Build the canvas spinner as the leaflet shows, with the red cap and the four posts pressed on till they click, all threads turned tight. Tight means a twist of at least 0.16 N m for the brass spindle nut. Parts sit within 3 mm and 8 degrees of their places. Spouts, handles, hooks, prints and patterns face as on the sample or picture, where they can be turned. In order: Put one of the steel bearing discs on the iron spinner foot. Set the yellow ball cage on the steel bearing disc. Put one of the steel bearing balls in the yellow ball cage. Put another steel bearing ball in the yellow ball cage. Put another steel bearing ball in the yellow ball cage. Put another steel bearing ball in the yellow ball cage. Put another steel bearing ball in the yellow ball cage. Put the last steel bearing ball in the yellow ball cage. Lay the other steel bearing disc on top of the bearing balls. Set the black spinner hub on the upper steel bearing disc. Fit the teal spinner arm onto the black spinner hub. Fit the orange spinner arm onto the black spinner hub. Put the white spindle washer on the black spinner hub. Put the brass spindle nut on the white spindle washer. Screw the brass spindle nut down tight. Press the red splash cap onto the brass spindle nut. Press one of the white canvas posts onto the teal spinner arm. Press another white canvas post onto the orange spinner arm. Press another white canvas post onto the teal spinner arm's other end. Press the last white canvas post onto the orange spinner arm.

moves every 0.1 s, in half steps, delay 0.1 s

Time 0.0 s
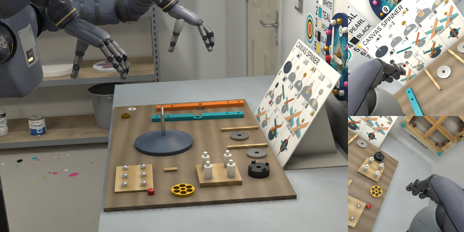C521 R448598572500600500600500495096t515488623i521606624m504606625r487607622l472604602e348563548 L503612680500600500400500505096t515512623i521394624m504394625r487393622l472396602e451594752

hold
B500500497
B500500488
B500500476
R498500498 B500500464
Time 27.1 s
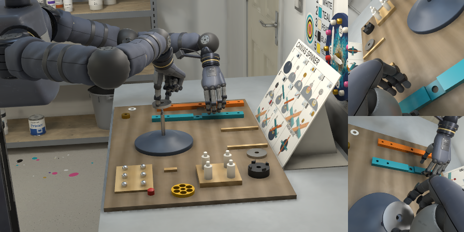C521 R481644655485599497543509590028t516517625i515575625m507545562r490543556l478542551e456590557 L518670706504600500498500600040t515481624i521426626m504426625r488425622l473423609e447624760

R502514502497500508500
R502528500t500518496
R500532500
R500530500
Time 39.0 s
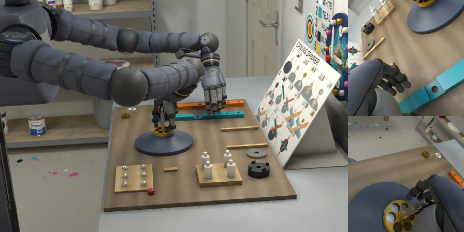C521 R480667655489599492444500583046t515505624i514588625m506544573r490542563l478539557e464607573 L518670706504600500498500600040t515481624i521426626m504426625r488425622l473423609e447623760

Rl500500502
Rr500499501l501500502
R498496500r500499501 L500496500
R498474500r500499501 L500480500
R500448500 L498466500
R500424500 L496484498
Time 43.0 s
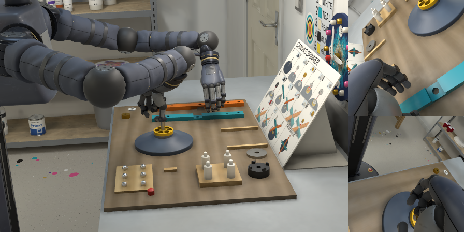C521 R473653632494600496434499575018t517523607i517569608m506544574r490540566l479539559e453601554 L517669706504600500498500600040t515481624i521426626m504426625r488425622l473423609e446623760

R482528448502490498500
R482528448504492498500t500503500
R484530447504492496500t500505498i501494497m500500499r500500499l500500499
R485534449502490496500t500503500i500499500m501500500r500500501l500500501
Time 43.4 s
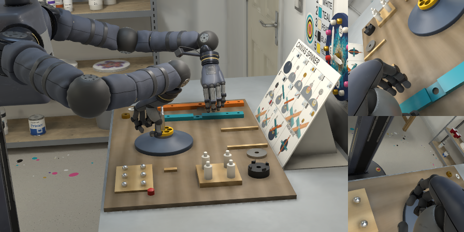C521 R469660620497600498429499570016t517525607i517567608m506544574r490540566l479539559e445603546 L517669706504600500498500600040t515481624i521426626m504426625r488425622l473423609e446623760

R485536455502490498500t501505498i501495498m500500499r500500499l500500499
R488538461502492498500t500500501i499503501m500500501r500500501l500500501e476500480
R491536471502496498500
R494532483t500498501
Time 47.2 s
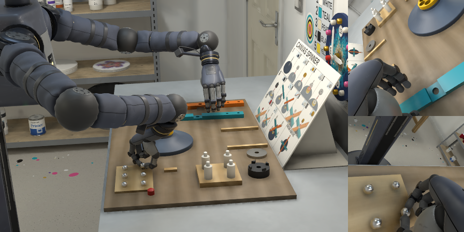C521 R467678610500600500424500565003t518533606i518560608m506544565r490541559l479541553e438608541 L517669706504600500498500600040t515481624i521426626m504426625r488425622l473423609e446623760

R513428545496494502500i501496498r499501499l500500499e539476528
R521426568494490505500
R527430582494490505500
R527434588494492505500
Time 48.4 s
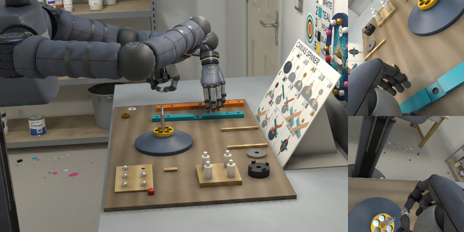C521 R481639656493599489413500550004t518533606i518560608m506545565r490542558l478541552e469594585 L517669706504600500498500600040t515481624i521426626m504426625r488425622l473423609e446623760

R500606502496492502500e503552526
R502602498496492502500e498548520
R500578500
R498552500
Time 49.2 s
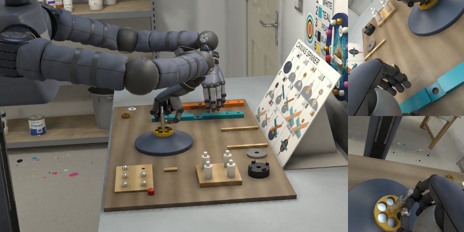C521 R482666659492598484410500544004t518533606i518560608m506545565r490542558l478541552e470607594 L517669706504600500498500600040t515481624i521426626m504426625r488425622l473423609e446623760

hold
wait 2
R500498498
hold
R500498500
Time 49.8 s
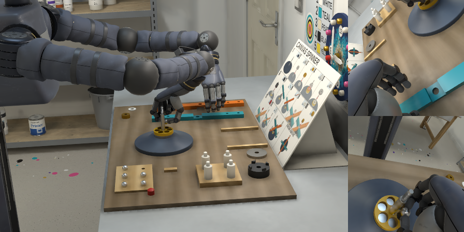C521 R482666659492598484410500544004t518533606i518560608m506545565r490542558l478541552e470607594 L517669706504600500498500600040t515481624i521426626m504426625r488425622l473423609e446623760

hold
hold
R500508502
R500516502
R498516502
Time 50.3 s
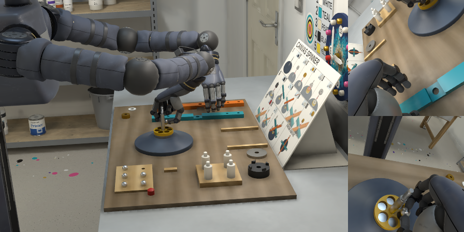C521 R482667659492598484410500544004t518533606i518560608m506545565r490542558l478541552e470607594 L517669706504600500498500600040t515481624i521426626m504426625r488425622l473423609e446623760

R498514500t500501499
Rt500501500i500499500
Rt500499500i500501500
Rt500498500i500502500
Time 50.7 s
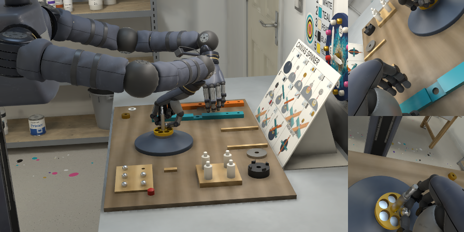C521 R482669659492598484410500544004t518533606i518560608m506545565r490542558l478541552e469609594 L517669706504600500498500600040t515481624i521426626m504426625r488425622l473423609e446623760

Rt500496501i500503500
Rt500496501i500503500
Rt500498500i499503500m500499504r500500502l500499502
R500500500m500500506l500499504
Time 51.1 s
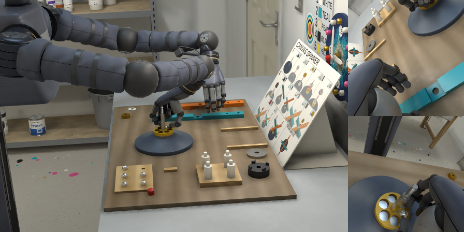C521 R482669659492598484410500544010t518529607i518564608m506545565r490542558l478541552e469609594 L517669706504600500498500600040t515481624i521426626m504426625r488425622l473423609e446623760

Rm500499507r500499506l500499503
Rm500500505l501498503
R500500500r500499505l501499503
Rm500500502r500500502
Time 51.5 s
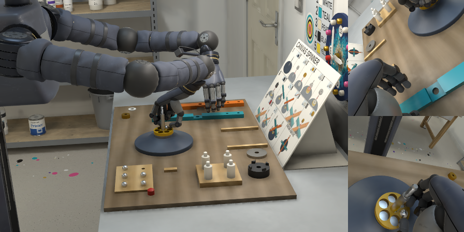C521 R482669659492598484410500544010t518529607i517565608m506544573r490540564l478539557e469609594 L517669706504600500498500600040t515481624i521426626m504426625r488425622l473423609e446623760

Rr500500502l501500502
R500496500
R500476500l500500501
R500450500
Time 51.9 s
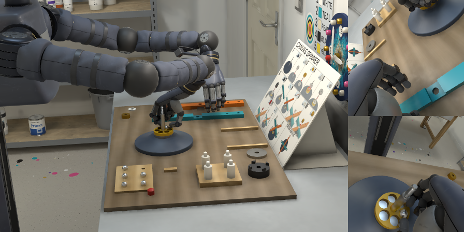C521 R482668659492598484410500544010t518529607i517565608m506543574r490540566l479538559e469609594 L517669706504600500498500600040t515481624i521426626m504426625r488425622l473423609e446623760

R498422498502500500500e505458487
R496404496504500498500t500498500i500502500e504448481
R488406481506500497500e498452464
R478426460506500497500
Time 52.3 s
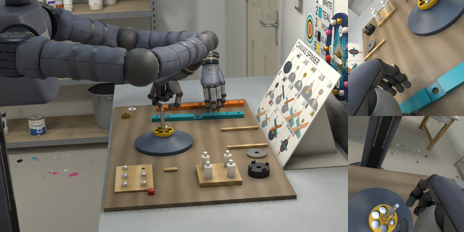C521 R482651659494599486410500544012t518528606i517566608m506544574r490540566l478539559e470601591 L517669706504600500498500600040t515481624i521426626m504426625r488425622l473423609e446623760

R465472435506500497500
R455518416506500497500
R450540409506500499500
R450544411506500499500e447518401
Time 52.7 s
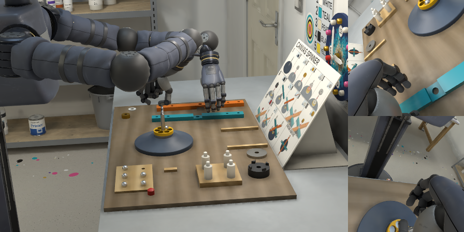C521 R474648644496600491410500544013t518527607i517567608m506544574r490540566l478539559e465598574 L517669706504600500498500600040t515481624i521426626m504426625r488425622l473423609e446623760

R451542413506500497500e442510407
R451542413506500497500
R449542413506500499500
R451544413506500499500
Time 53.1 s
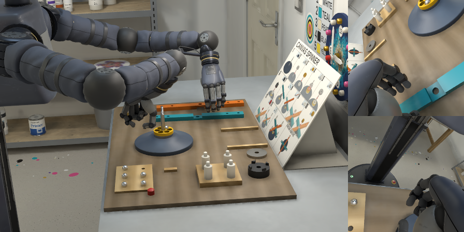C521 R463657625498600496410500544013t518527607i517567608m506544574r490540566l478539559e453602554 L517669706504600500498500600040t515481624i521426626m504426625r488425622l473423609e446623760

R457550420506500497500
R463556435504500498500
R478552462
R490544485500498500500e489506493
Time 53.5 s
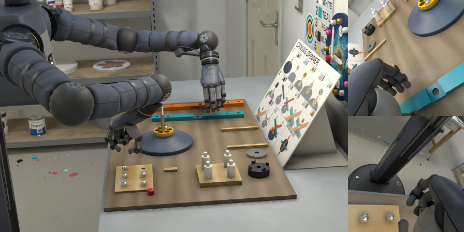C521 R454668609500600500410500544013t518527607i517567608m506544574r490540566l478539559e437605539 L517668706504600500498500600040t515481624i521426626m504426625r488425622l473423609e446623760

R498526496
R502508500500500500500
hold
R500498500
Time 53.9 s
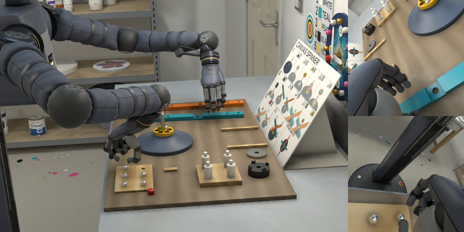C521 R454673608499600500410500543013t518527607i517567608m506544574r490540566l478539559e435606539 L517669706504600500498500600040t515481624i521426626m504426625r488425622l473423609e446623760

R500502500
R503516506
R505532512
R505532510
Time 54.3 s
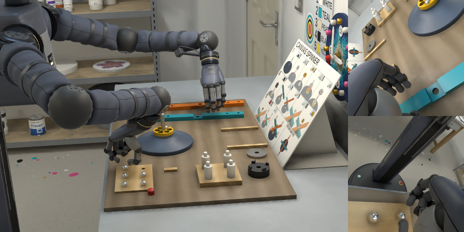C521 R454675609500600500410500543013t518527607i517567608m506544574r490540566l478539559e436607539 L517669706504600500498500600040t515481624i521426626m504426625r488425622l473423609e446623760

R500524502
R498512500
R498504500
hold
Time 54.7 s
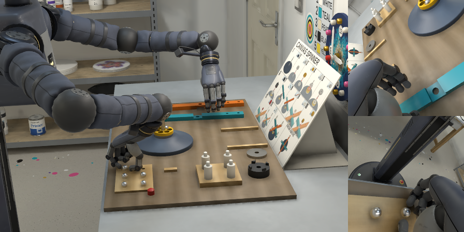C521 R454680610500600500410500543013t518527607i518567608m506544574r490540566l478539559e437609541 L517669706504600500498500600040t515481624i521426626m504426625r488425622l473423609e446623760

Rt500504500i500496500
Rt500505500i501495500
Ri501495500
Rt500503500i501495500
Ri500495500
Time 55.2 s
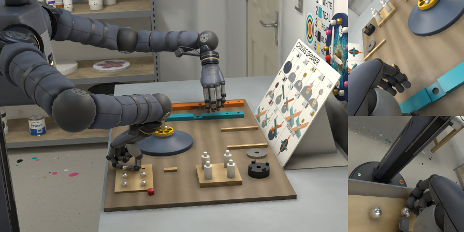C521 R454680610500600500410500543007t518531607i518562608m506544574r490540566l478539559e437609541 L517669706504600500498500600040t515481624i521426626m504426625r488425622l473423609e446623760

Rt500502500i499500500
Rt500499499i500499499r500500499
Rt500501498i501497498m500500497r500500497l501501498
hold
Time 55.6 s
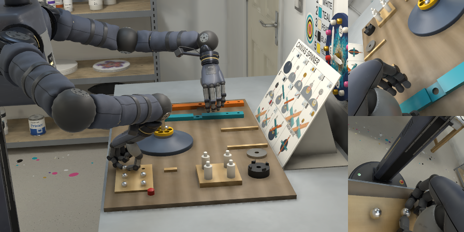C521 R454680610500600500410500543005t518532607i518561608m506544574r490540566l478539559e437609540 L517669706504600500498500600040t515481624i521426626m504426625r488425622l473423609e446623760

Rt500503499i500496499m500500497r500500497l501501497
Ri500496499m500500497r500500497
Rm500500497l500500498
Rm500500497r500500497l500500498
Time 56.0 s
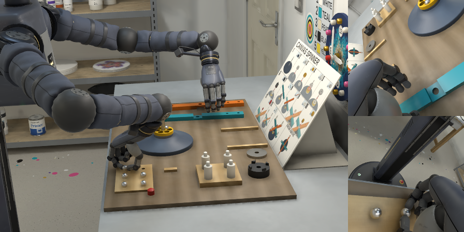C521 R454680610500600500410500543004t518533606i518559608m507544570r490540562l479540556e437609540 L517669706504600500498500600040t515481624i521426626m504426625r488425622l473423609e446623760

Rm500500497l500500498
Rt500502499m500500497r500501497l500501498
hold
R500502500
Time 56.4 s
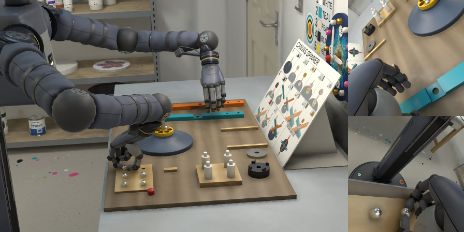C521 R454680610500600500410500543003t518533606i518559608m507544566r490541559l478540554e437609540 L517669706504600500498500600040t515481624i521426626m504426625r488425622l473423609e446623760

hold
Rm500501499r500501499l500501499
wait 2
R502492500
R502482502
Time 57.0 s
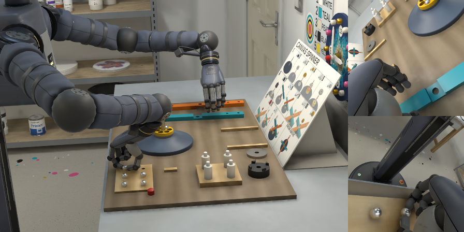C521 R454680610500600500410500543004t518533606i518559608m507545564r490542557l478542552e437609541 L517669706504600500498500600040t515481624i521426626m504426625r488425622l473423609e446623760

R507464511506500497500
R513452525513500493500
R522456540523500490500
R531466551531500487500
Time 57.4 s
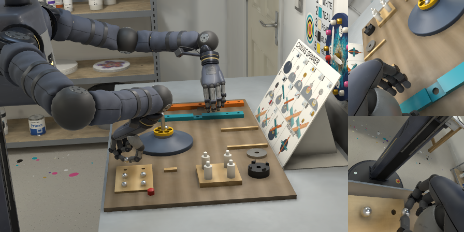C521 R456673612502600505410500543004t518533606i518559608m507545564r490542557l478542552e437607540 L517669706504600500498500600040t515481624i521426626m504426625r488425622l473423609e446623760

R536478559535500484500e509500507
R537486563534500482500
R537488563534500482500
R535490563537500484500
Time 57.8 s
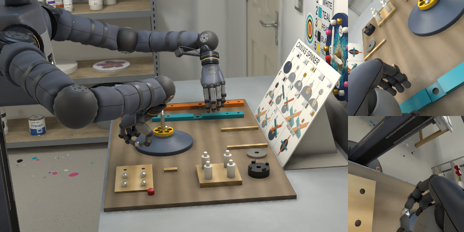C521 R464667626513595528410500543004t518533606i518559608m507545564r490542557l478542552e438607541 L517669706504600501498500600040t515481624i521426626m504426625r488425622l473423609e446623760

R536490561536500482500
R537492563534500482500
R537492563534502482500
R534494561535500484500e510530519
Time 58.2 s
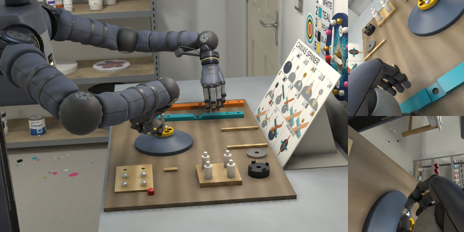C521 R472664640524582552410500543004t518533606i518559608m507545564r490542557l478542552e440613544 L517669706504600501498500600040t515481624i521426626m504426625r488425622l473423609e446623760

R527502547525500487500e510526519
R519508532515500492500e510520517
R508506517508500497500
R503502506
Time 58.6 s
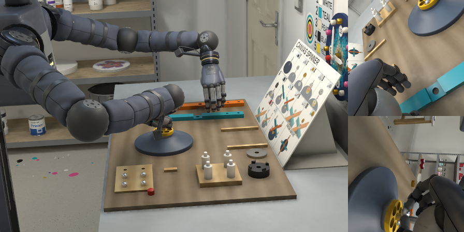C521 R479664652531568566410500543004t518533606i518559608m507545564r490542557l478542552e443618548 L517669706504600500498500600040t515481624i521426626m504426625r488425622l473423609e446623760

hold
hold
R498508498i501495498
R498514500
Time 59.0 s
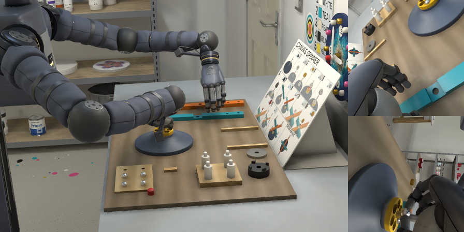C521 R479664652531567567410499543004t518533606i518559608m507545564r490542557l478542552e443619549 L517669706504600500498500600040t515481624i521426626m504426625r488425622l473423609e446623760

R498514500
R498512500t500501499i501496498
Rt500501500i500499500
R500502500t500499500i500501500
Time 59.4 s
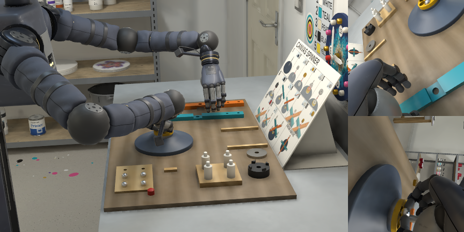C521 R479668652531567567410499543004t518533606i518559608m507545564r490542557l478542552e443620549 L517669706504600500498500600040t515481624i521426626m504426625r488425622l473423609e446623760

Rt500498500i500502500
Rt500496499i500503499
Rt500496500i500503500
Rt500498500i499504500m500499503r500500502l500499502
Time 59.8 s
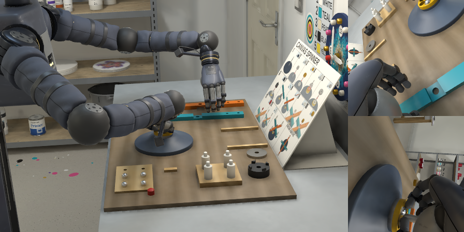C521 R479668652531567567410499543008t518530606i518562608m507545564r490542557l478542552e443621549 L517669706504600500498500600040t515481624i521426626m504426625r488425622l473423609e446623760

Rm500500506l500498504
Rm500499507r500498506l500500503
Rm500500506r500499505l501499504
Rr500500503l501499504
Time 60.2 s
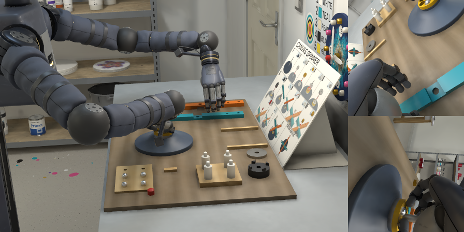C521 R479668652531567567410499543011t518528606i517565608m507544571r490541562l478541555e443620549 L517669706504600500498500600040t515481624i521426626m504426625r488425622l473423609e446623760

Rm500500502r500500502
Rr500500502
R498498498
R497488486498502500500r500500501
R493478473492502503500t500498500i500502500
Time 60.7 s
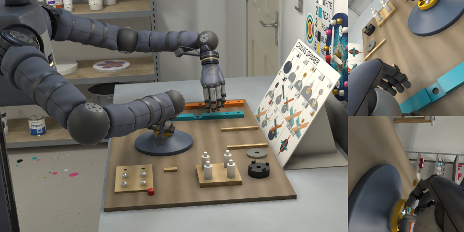C521 R479667652531567567410499543011t518528606i517566608m507543574r490541565l479539559e442620549 L517669706504600500498500600040t515481624i521426626m504426625r488425622l473423609e446623760

R489480451483506512500
R487488433476510517500i500501500
R486494425472510519500e481460472
R484498423470510519500e483460476
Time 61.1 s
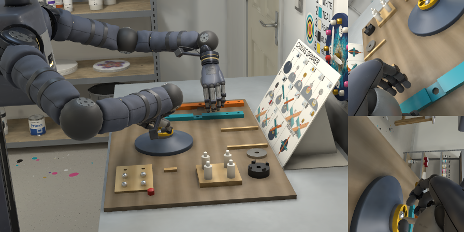C521 R477664642529577557412498547014t518527606i517567608m507544574r490541565l479539559e439615544 L517669706504600500498500600040t515481624i521426626m504426625r488425622l473423609e446623760

R484498425468510519500
R484500425468510521500
R486500425470510521500
R486500427470510519500
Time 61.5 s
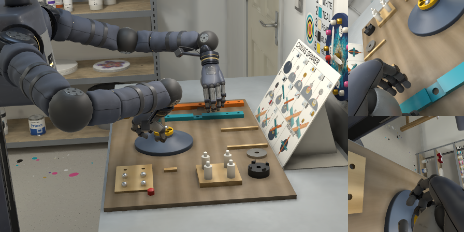C521 R473664624520591536416497554014t518526606i517567608m507544574r490541565l479539559e435608539 L517669706504600500498500600040t515481624i521426626m504426625r488425622l473423609e446623760

R486502427470510519500
R486506427470510519500
R487518429470510519500e491488493
R489526435472510517500e496492496
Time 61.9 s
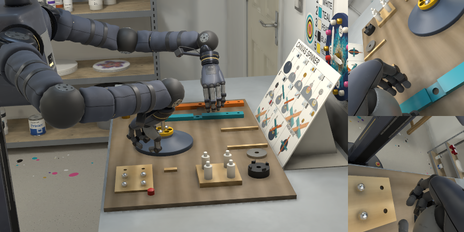C521 R469665607508599513421498561014t518526606i517567608m507544574r490541565l479539559e432605536 L517669706504600500498500600040t515481624i521426626m504426625r488425622l473423609e446623760

R493532456483506512500e498500498
R496534478
R497522492
hold
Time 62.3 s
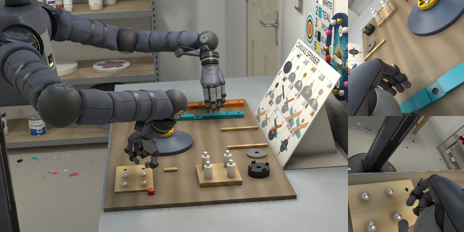C521 R467672597499600500424499565014t518526606i517567608m507544574r490541565l479539559e431604535 L517669706504600501498500600040t515481624i521426626m504426625r488425622l473423609e446623760

hold
hold
hold
R503518506
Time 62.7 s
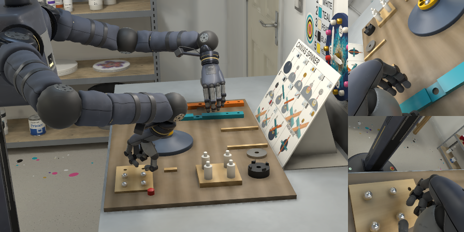C521 R467673596499600500424499565014t518526606i517567608m507544574r490541565l479539559e431605535 L517669706504600500498500600040t515481624i521426626m504426625r488425622l473423609e446623760

R505534510
R503534508
R502524504
R500512500
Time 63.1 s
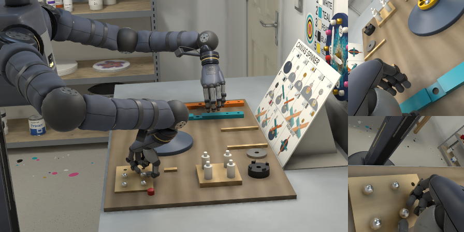C521 R468679598499600500424499565014t518526606i517567608m507544574r490541565l479539559e432607537 L517669706504600500498500600040t515481624i521426626m504426625r488425622l473423609e446623760

hold
hold
Rt500504500i500496500
Rt500505500i501495500
hold
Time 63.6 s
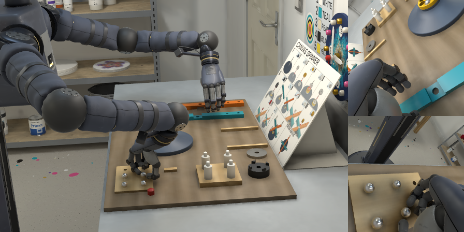C521 R468680598499600500424499565012t518527606i517566608m507544574r490541565l479539559e433607537 L517669706504600500498500600040t515481624i521426626m504426625r488425622l473423609e446623760

Ri501495500
Rt500502500i500495500
Rt500502500i500498500
Rt500499500
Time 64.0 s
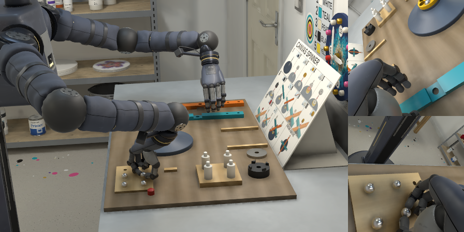C521 R468680598499600500424499565005t518532606i518560608m507544574r490541565l479539559e433607537 L517669706504600500498500600040t515481624i521426626m504426625r488425622l473423609e446623760

Rt500501499i500498499m500500499r500500499l500500499
Rt500502498i500496498m500500497r500500497l501500497
Rt500503498
Rt500503499i501496499m500500497r500500497l501500497
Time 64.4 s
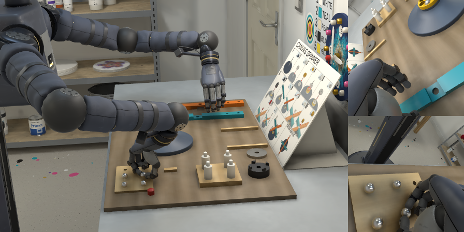C521 R468680598500600500424499565004t518532606i518560607m507544572r490541564l479539558e433607537 L517669706504600500498500600040t515481624i521426626m504426625r488425622l473423609e446623760

Rm500500497r500500497
Rm500500497l500500498
R500500500m500500497r500500497l500501498
R500492500
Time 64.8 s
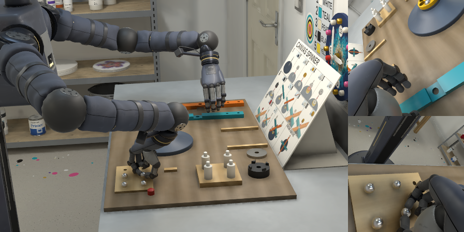C521 R468680598500600500424500565003t518533606i519560608m507544568r490540561l479539555e433607537 L517669706504600500498500600040t515481624i521426626m504426625r488425622l473423609e446623760

R502482502m500500497r500501498l500501498
R510464515498506500500
R519452532498512502500
R538456556498522504500i500495498m500501499r499501499l500501500
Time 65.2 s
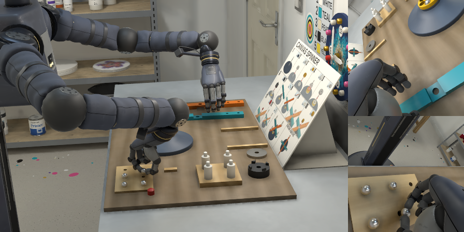C521 R469676599500600500425500566003t518533606i519560608m507544565r490541558l479541552e433606537 L517669706504600501498500600040t515481624i521426626m504426625r488425622l473423609e446623760

R554468575497532506500e554500541 L500500500
R563478586497538508500e561500550
R563486588497538508500e560502554
R560490590497538506500e556504556
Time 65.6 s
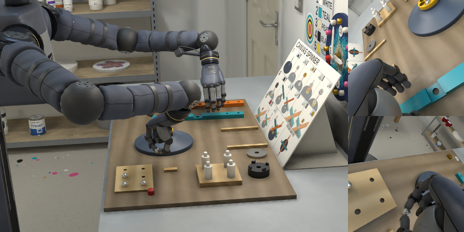C521 R479668614494600498441498581004t518533606i518559608m507545564r490542557l478541552e443606545 L517668706504600501498500600040t515481624i521426626m504426625r488425622l473423609e446623760

R554490593497538506500
R538490597497538506500
R521490600497538506500
R492492599497536506500e528492537
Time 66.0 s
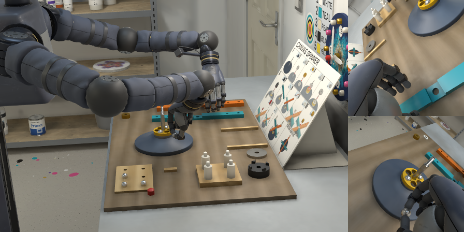C521 R490666634487599498467498594004t518533606i518559608m507545564r490542557l478541552e454607557 L517669706504600501498500600040t515481624i521426626m504426625r488425622l473423609e446623760

R471494589496534504500
R468502564498524502500
R478508538500514502500
R488508517
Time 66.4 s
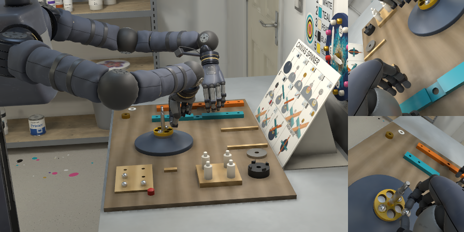C521 R486665653483599498490500599004t518533606i518559608m507545564r490542557l478541552e459606564 L517669706504600500498500600040t515481624i521426626m504426625r488425622l473423609e446623760

R496504504
hold
hold
R500506498
